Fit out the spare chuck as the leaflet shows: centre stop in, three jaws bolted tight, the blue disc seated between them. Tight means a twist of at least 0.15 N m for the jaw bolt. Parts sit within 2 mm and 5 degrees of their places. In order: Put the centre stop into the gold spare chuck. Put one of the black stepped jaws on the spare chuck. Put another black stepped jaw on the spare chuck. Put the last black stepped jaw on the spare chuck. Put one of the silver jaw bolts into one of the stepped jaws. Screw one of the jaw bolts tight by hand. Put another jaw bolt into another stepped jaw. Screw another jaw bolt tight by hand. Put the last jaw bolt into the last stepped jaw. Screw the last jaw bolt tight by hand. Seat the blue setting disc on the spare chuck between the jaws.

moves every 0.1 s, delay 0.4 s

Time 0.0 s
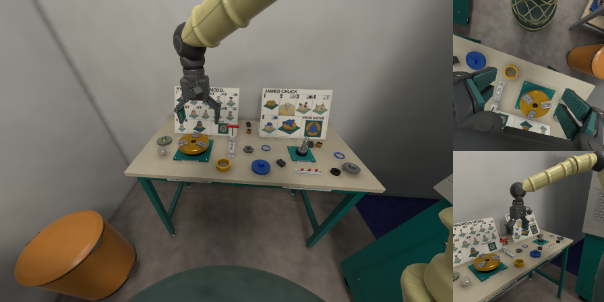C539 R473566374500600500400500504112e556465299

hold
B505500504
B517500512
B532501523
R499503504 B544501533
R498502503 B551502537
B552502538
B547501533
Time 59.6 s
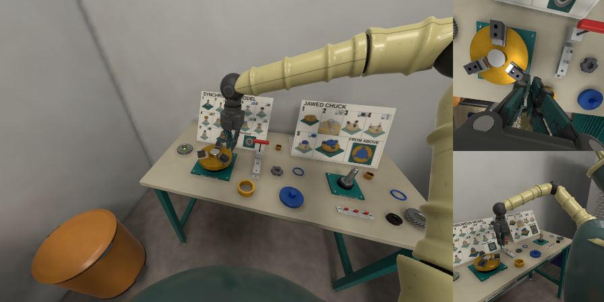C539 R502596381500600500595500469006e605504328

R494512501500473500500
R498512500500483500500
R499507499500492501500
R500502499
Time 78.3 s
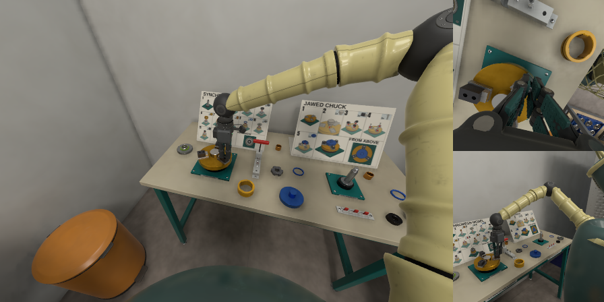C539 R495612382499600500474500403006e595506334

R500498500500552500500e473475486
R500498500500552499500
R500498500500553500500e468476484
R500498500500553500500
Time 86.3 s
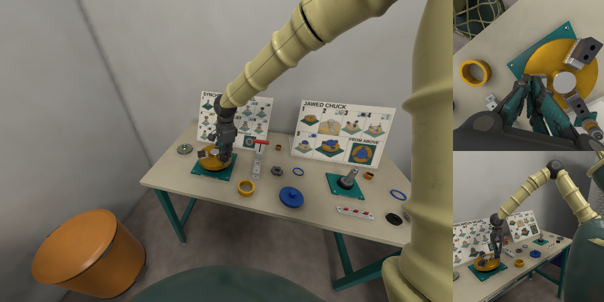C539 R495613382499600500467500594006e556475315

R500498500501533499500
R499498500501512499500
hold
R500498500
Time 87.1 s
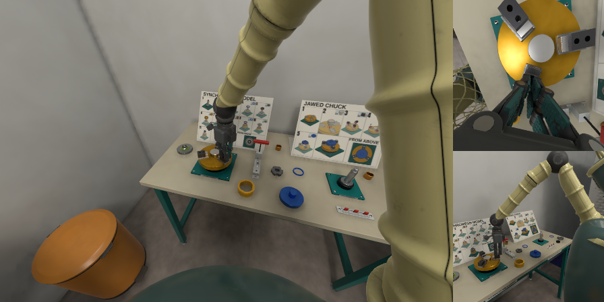C539 R495613382500600500569500573006e530470304

R499501500500498500500
R500501500500480500500e519502508
R500500499500459500500
R501500500500449500500e543507517
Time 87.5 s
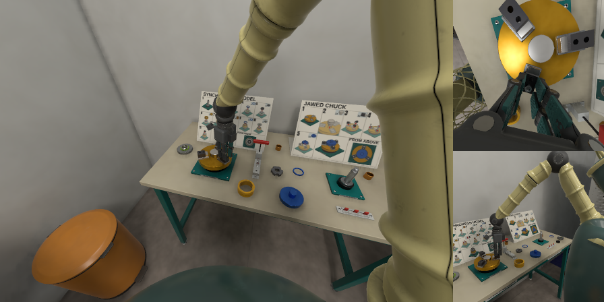C539 R495612382500600500569500573021e530470304

R500501500500447499500
R499500500500446499500e543512519
R499500499500447500500
R501500500500447500500e543517519
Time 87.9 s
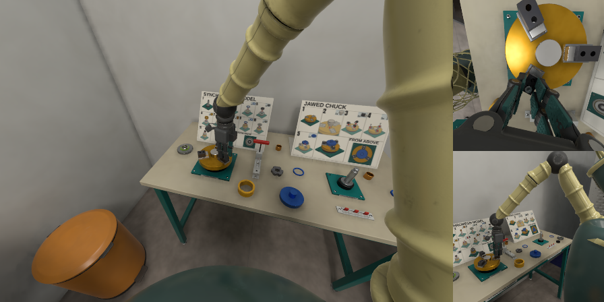C539 R495612382500600500543500590021e538471307

R501501500500447500500
R499501500499447500500e538522519
R499501500499447500500e536524518
R500501500500447500500e534525517
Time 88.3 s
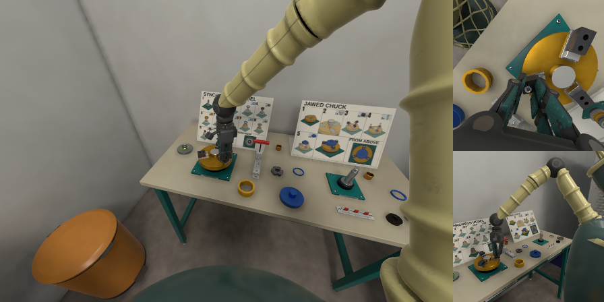C539 R495612382500600501465499594021e556475314

R500501500500447500500e532525516
R500501499500447499500e529525516
R499501500500447499500
R499501500500447500500e524526514
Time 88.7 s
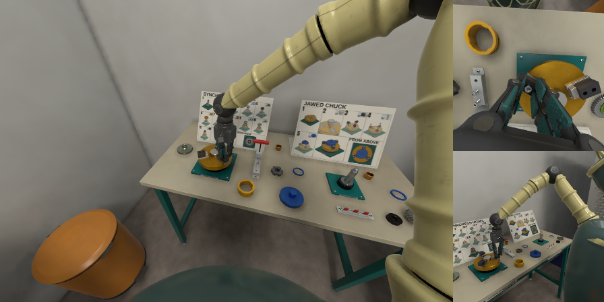C539 R495612382500600500408500539021e573484322

R500501499500447500500
R501501499500447500500e521526512
R500501500500447499500
R499501500500447499500e516525510
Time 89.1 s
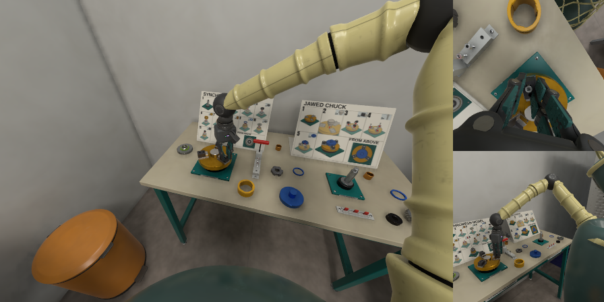C539 R495612382500600500408500461021e586495329

R499502500500447500500
R500502500500447500500e514524509
R500502499500447500500
R500502500500447500500e511522508
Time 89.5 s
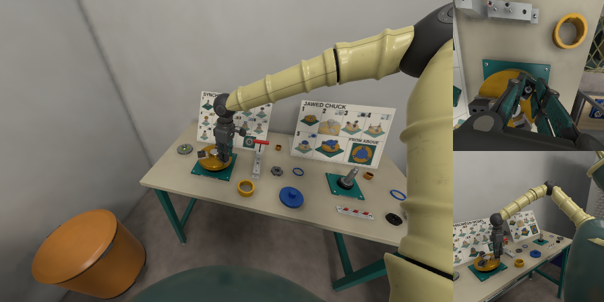C539 R495612382500600500464500407021e595506334

R500502500500446500500
R501502500500446499500e508521507
R500502500500449499500
R499502500500467500500
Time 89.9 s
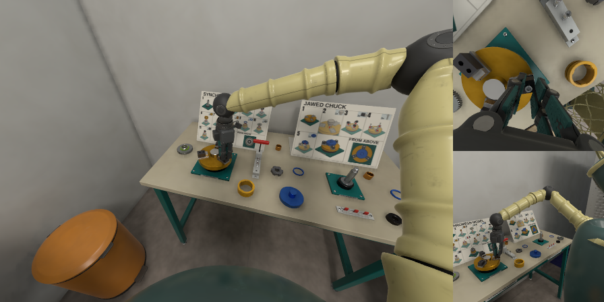C539 R495612382500600500542501409021e601516337

R499502499500488500479
hold
hold
R500501500
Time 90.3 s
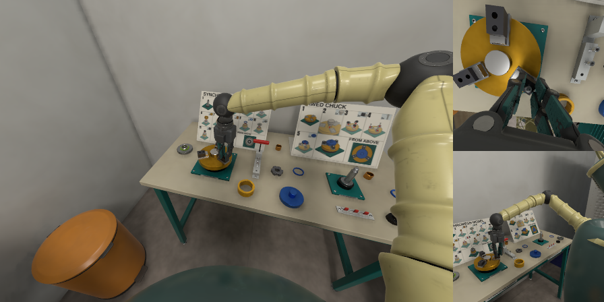C539 R495612382500600501594500467021e604524340

R500501500499502500500
R500501500499520500500e498497500
R500501500500540500500
R500501500500550500500e492483495
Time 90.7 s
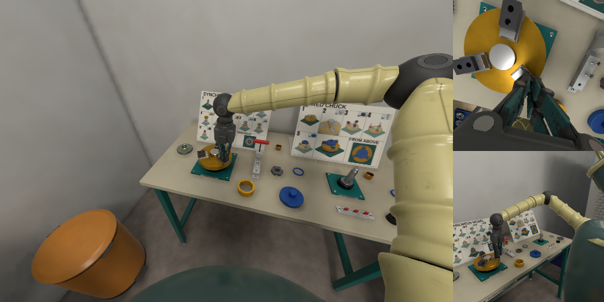C539 R495612382500600501597501477007e605524340

R500501500500553500500e492483494
R500501500500553500500
R500501500500553500500e489479493
R500501500500553500500
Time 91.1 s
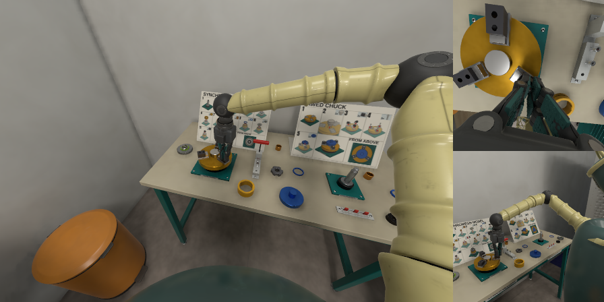C539 R495612382499600500587501450006e604522340

R500501500500553500500e487479492
R500501500500553500500
R500501500500553500500e484477491
R500501500500552500500
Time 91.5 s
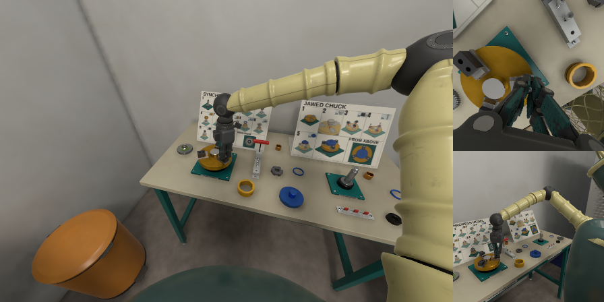C539 R495612382499600500527500404006e600514337

R500501500500552500500e481476489
R500501500500552500500e479477489
R500501500500552500500e477477488
R500500500500552500500
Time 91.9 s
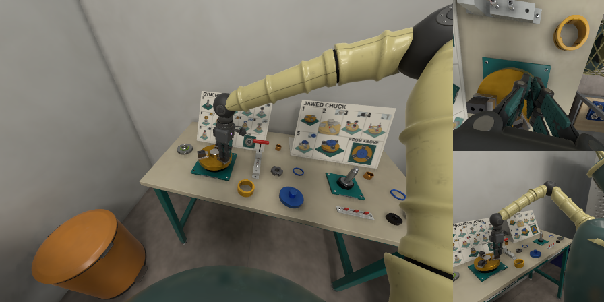C539 R495612382499600500450500413006e594505333

R500500500500552500500e472475486
R500500500500552500500
R500500500500552500500e468477484
R500500500500552500500
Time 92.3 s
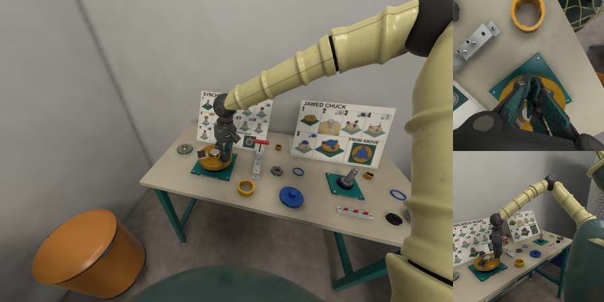C539 R495612382499600500404500473006e585494328

R500500500500552500500e464479483
R500500500500553500500e462481483
R500500500500553500500e460482482
R500500500500553500500e458484482
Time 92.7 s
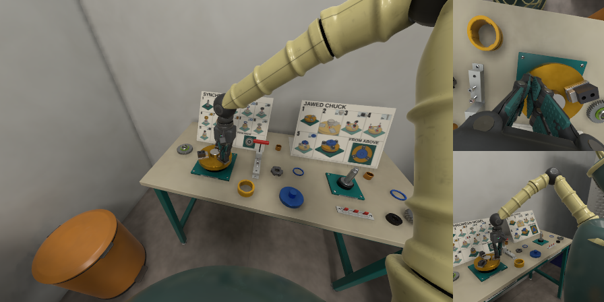C539 R495613382499600500413500549006e572484322

R500500500500553499500e457486482
R500499500500553499500
R500499500500551499500e456491481
R500499500501533499500
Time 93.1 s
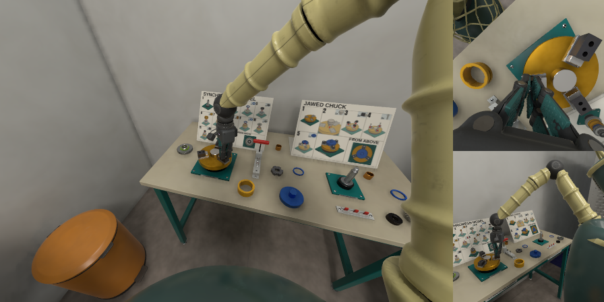C539 R495613382499600500472500596006e557476315

R500499500501513499500
R500499500500504500500
hold
R500499500500501500520
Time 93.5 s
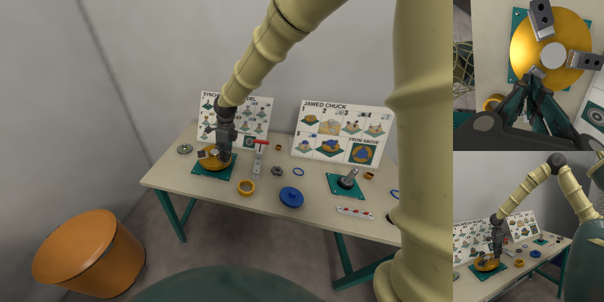C539 R495613382499600500547501588006e539471308

hold
hold
hold
hold
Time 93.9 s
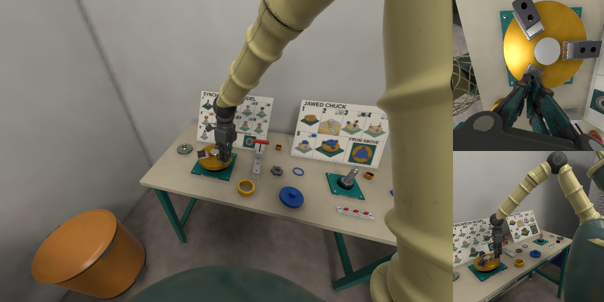C539 R495613382500600500556500583006e536470306

hold
hold
hold
hold
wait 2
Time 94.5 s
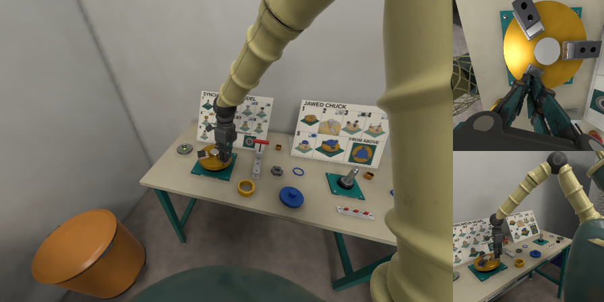C539 R495613382500600500556500583015e536471306

R500492500
R501483500500498500500
R509479501500487500500e524493495
R519481501500475500500e540495500
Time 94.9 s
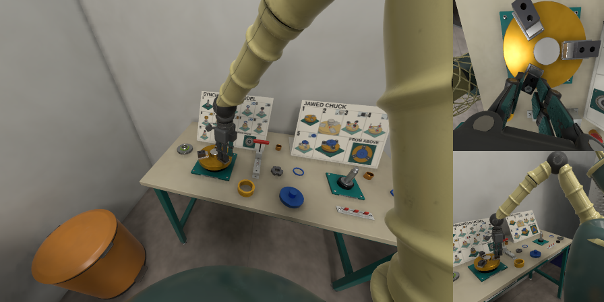C539 R495612382500600500557500582026e536470306

R524490503500469500500e546500505
R524498503500466500500e545506509
R524502502500465500500e545509510
R527503503500465499500e546510510
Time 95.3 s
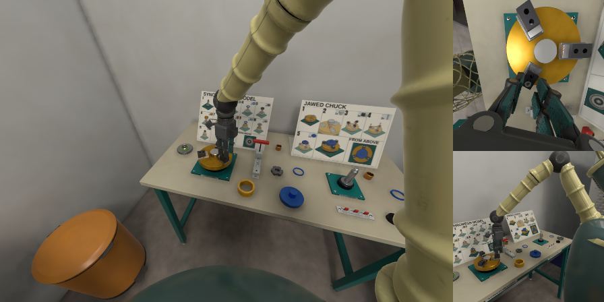C539 R497607382500600500550500587026e541468304

R531505503500465499500e548513510
R533508503500465500500e549515509
R532510503500466500500e547518508
R529510503500466499500e544519507
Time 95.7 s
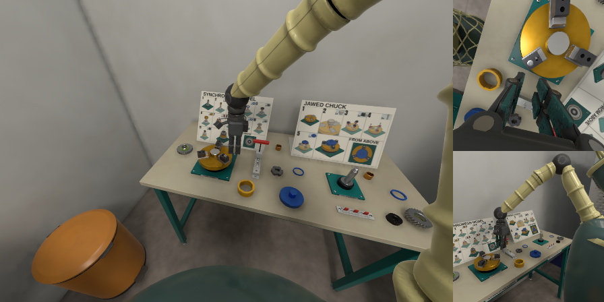C539 R507604383499600500502500600026e561470307

R526510502500465499500e541520507
R523512502500465500500e538521507
R523519502500466500500e535524510
R521524502500468499500e531526511
